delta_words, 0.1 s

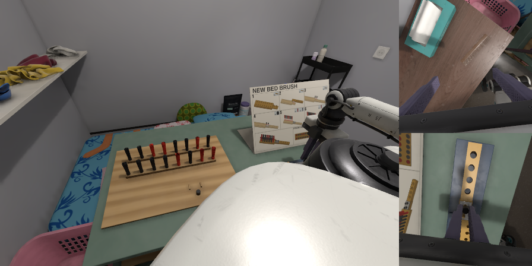R 422 481 449, 1 100 1, 25 0 -97, 15. L -566 270 -161, 0 100 0, 57 0 82, 128. Base. Head -55 38. Camera 1313, 0 62 79, 100 0 0

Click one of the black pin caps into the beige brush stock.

R down 4 tipaway 0 close 14 L right 0 B500500500
